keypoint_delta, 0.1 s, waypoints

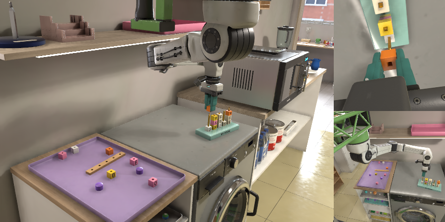R 221 476 1326, 0 100 -1, 66 0 -76, 23. Base. Camera 624, 1 35 94, 100 -3 0

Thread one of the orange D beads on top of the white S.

R499506498507500495495500509 B500500500
